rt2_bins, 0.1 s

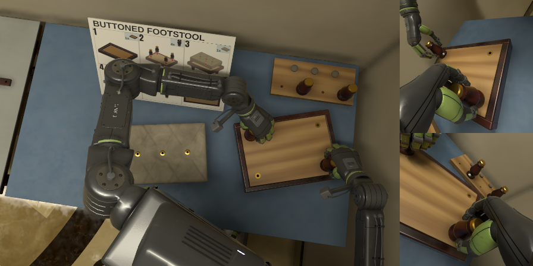R 446 -230 86, -1 -1 -100, 77 64 -1, 39, tips 15 20 124, 21 74 125, 4 74 125, -12 73 122, -28 75 109. L 396 26 83, 0 0 -100, 7 100 0, 41, tips 15 -20 125, 21 -76 126, 4 -75 126, -12 -74 122, -27 -75 109. Base. Camera 129 47 1236, 15 10 -98, 55 -83 0

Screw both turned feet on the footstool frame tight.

0 128 128 128 128 128 119 165 128 133 127 128 126 128 128 127 128 128 128 128 128 128 128 128 128 128 128 128 119 189 128 125 127 128 131 128 128 128 128 128 129 128 128 129 128 128 128 128
